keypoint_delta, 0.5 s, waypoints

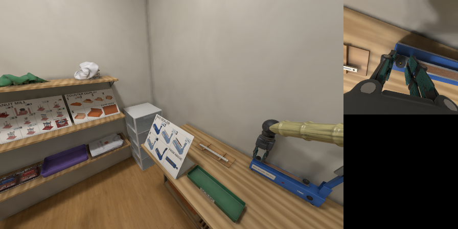R 583 579 568, 4 100 2, 66 -1 -75, 33. Camera 687, 0 43 90, 100 0 0

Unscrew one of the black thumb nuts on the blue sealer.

R499500500538498497463501502
